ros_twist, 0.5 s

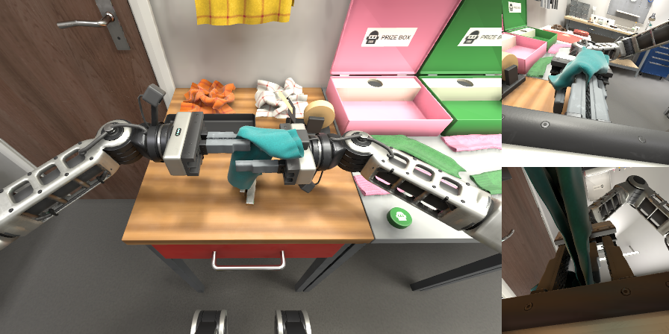R 384 16 942, -4 100 1, -100 -4 -2, 44. L 385 13 972, 0 -100 -1, -100 0 0, 3. Base. Head 0 52. Camera 115 0 1248, 62 0 -79, 0 -100 0

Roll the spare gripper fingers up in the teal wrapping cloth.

right_twist: {linear: {x: 0.002, y: -0.038, z: 0.006}, angular: {x: -0.02, y: 0.02, z: -0.03}}
right_gripper: {position: 0.044}
left_twist: {linear: {x: 0.000, y: 0.003, z: 0.015}, angular: {x: 0.00, y: 0.00, z: 0.00}}
left_gripper: {position: 0.004}
cmd_vel: {linear: {x: 0.000, y: 0.000}, angular: {z: 0.000}}
head: {pan: 0.00, tilt: 0.00}
